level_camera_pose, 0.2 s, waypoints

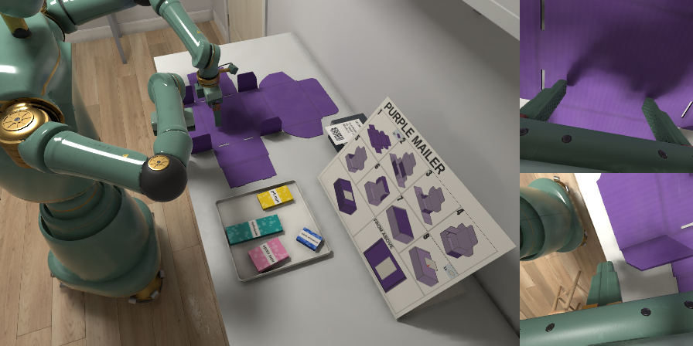R -236 769 708, -4 100 3, 98 4 22, 0. L -151 800 887, 0 100 0, 34 0 -94, 106. Base. Camera 828, 0 79 62, 100 0 0
R441692427496600503598504522000 L462700472500600500534500406106 B500500500

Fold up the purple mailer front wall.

R441695427499600501594501534000
